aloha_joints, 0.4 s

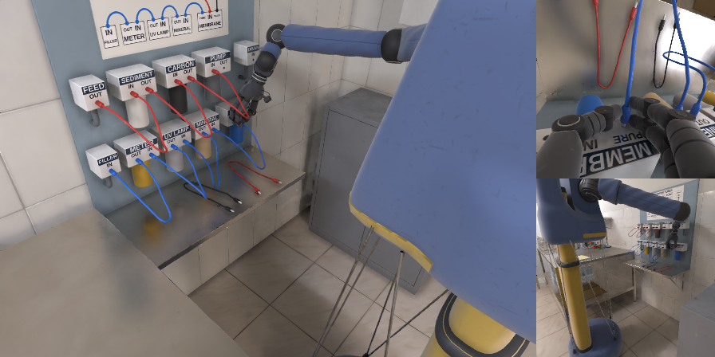R joints 66 38 -71 81 -69 -9 28, 909 -176 988, 18 36 -92, -14 93 33, 7, tips 0 -16 176, 15 13 178, -15 15 178. Torso joints 896. Base. Camera -124 678 1644, 58 -58 -57, -69 -73 4
[1.152, 0.668, -1.235, 1.421, -1.205, -0.157, 0.494, 0.05, 0.000, -0.016, 0.176, 0.015, 0.013, 0.178, -0.015, 0.015, 0.178, 0.896, 0.000, 0.000, 0.000]

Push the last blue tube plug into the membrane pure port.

[1.154, 0.664, -1.235, 1.412, -1.204, -0.157, 0.491, 0.00, 0.000, -0.001, 0.170, 0.015, 0.002, 0.173, -0.015, 0.002, 0.173, 0.896, 0.000, 0.000, 0.000]
